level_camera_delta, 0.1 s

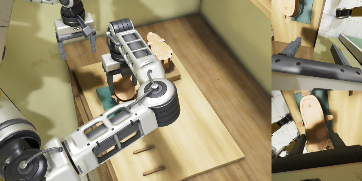R -43 858 832, -1 100 1, 93 0 36, 65. L -184 806 926, 0 100 -1, -94 -1 -35, 85. Base. Camera 1004, 0 73 68, 100 0 0

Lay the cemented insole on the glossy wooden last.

R500510500500500500497 L500500500
